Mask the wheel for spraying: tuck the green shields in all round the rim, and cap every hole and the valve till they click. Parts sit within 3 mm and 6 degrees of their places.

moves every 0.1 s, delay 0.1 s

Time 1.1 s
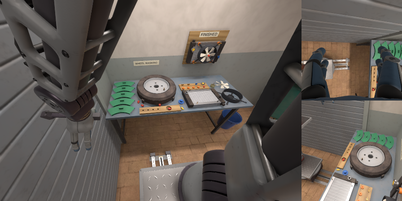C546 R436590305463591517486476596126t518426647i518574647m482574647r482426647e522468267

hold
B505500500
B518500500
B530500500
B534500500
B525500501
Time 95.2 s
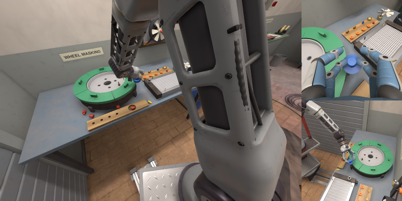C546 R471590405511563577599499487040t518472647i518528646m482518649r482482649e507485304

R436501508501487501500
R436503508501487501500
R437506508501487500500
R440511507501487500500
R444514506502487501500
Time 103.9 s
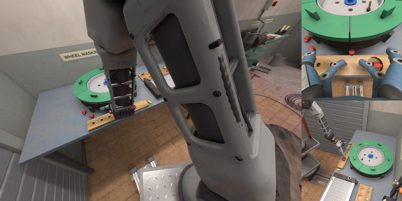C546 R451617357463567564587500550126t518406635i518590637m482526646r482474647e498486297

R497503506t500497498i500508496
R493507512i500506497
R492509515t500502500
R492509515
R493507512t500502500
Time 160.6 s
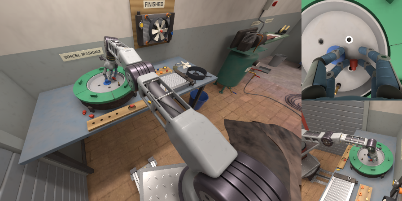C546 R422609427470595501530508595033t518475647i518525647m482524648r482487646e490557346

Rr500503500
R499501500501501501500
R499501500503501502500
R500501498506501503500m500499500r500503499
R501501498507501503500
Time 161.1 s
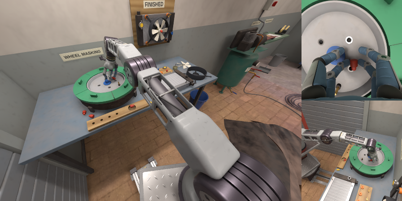C546 R422609427468595504531506595033t518475647i518525647m482523648r482488647e492543344

R501500498505501502500
hold
hold
Rm500495499r500503500
Rr500505498
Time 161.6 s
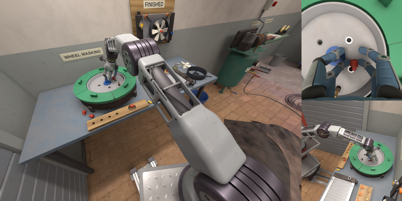C546 R422609427466594510532501595033t518475647i518525647m482524648r482488646e493536341

Rm500496499
hold
hold
hold
hold
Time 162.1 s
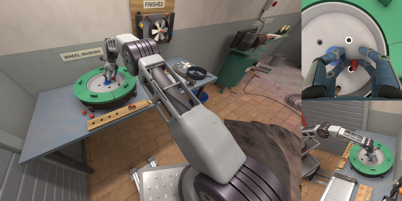C546 R422609427466594510532501595033t518475647i518525647m482524648r482489646e493536341

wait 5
Rm500505497r500484499
Rm500507496r500487498
Rm500510496r500488497
Rm500503500r500489500
Rm500498502r500495502
hold
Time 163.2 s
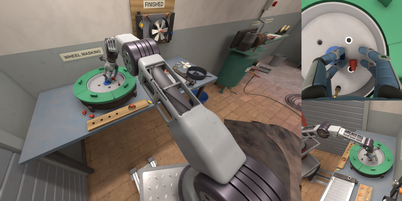C546 R422609427466594510532501595033t518475647i518525647m482531644r482476644e493536341

Rm500496501r500501502
Rr500502502
Rr500503502
Rr500503502
hold
Rr500499500
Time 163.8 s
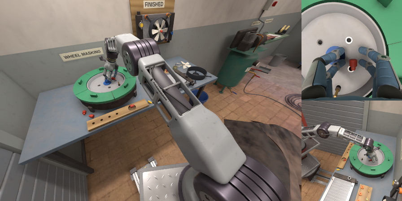C546 R422609427466594510532501595033t518475647i518525647m482526646r482476647e493536341

hold
R499501502501500500500
R499502503r500498499
Rr500498499
R500501501
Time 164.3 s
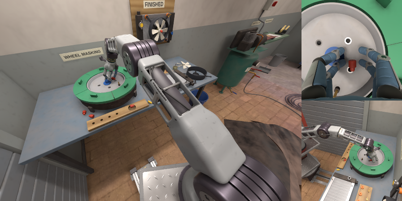C546 R422610428466594511532500595033t518475647i518525647m482526646r482476646e493537342

Rr500497500
Rr500496500
Rm500498501r500499501
Rr500502501
hold
Rm500498500
Rm500497501r500501500
Rm500498501
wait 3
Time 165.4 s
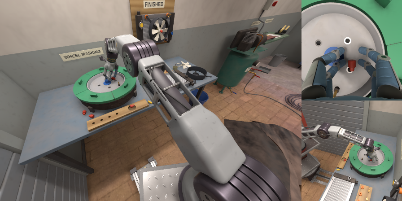C546 R422609428467594511532500595033t518475647i518525647m482524648r482477647e493537342

hold
R499500500
R499500500500500500500
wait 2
Rm500502499r500502501
Rm500495499
Rr500503500
Rr500504500
Rr500504499
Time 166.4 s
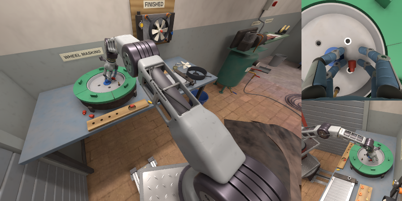C546 R422610428467594511532500595033t518475647i518525647m482520647r482479647e492537342

Rr500504500
Rr500504499
Rr500504499
Rr500504499
Rm500498500r500504499
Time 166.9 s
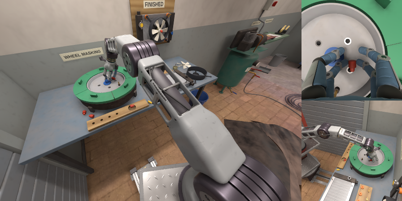C546 R422609428467594511532500595033t518475647i518525647m482519647r482483647e493537342

hold
hold
R502491500m500497499
R504482499
R505474498501499502500
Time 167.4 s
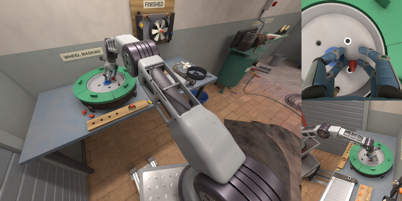C546 R422608428467594511532500595033t518475647i518525647m482520648r482484647e493536342

R505472498502497505500
R507471497503493511500
R510474495503490516500
R516481492504490519500
R521489490503490519500
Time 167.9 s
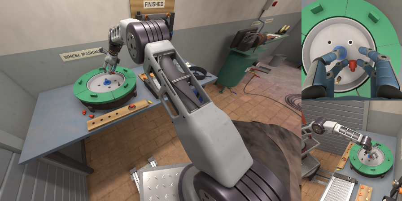C546 R426593426449586511521500598033t518475647i518525647m482519648r482484647e503517338

R526495489503490519500
R528501489502489519500
R526506489501488520500
R522512492500488521500
R516518495500489521500
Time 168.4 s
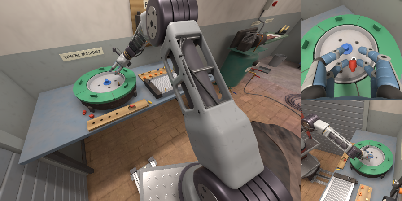C546 R438593419422563501502501600033t518475647i518525647m482519648r482484647e517513340

R511521498500490519500
R505519500499492514500
R503514500499494509500
R500507500
R500503500500499502500
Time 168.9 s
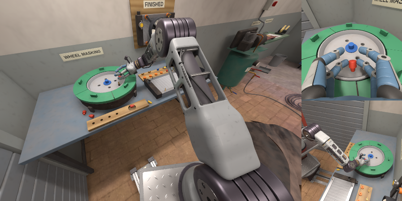C546 R442600418410542489488500599033t518475647i518525647m482519648r482484647e520524348

hold
hold
hold
R504504501
R508507501500500499500
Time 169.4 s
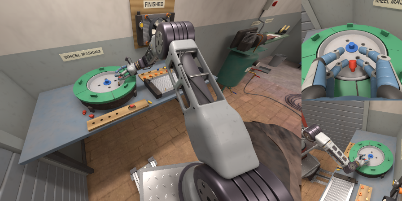C546 R442602418409540488487500599033t518475647i518525647m482519648r482484647e520525349

R509505501500500497500
R508498501501500495500
R507495501501500492500
R507495501501500490500
R507495501501500489500
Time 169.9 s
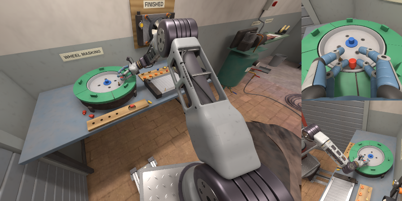C546 R447602419414550489487500599033t518475647i518525647m482519648r482484647e522522348

R507496501502500489500
R505498500501500492500
hold
hold
hold
